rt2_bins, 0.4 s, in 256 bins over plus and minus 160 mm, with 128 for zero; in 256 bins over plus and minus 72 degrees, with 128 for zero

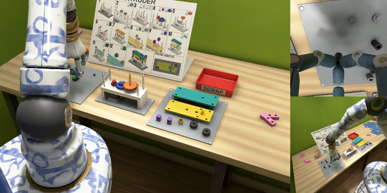R 484 181 56, 1 0 -100, 67 74 1, 8, tips 0 -13 133, 10 5 132, -10 6 132. Base. Camera -343 -363 694, 75 25 -62, 31 -95 -1

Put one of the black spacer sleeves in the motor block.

0 128 69 174 128 127 139 255 128 129 127 128 128 128 128 128 128 128 128 128
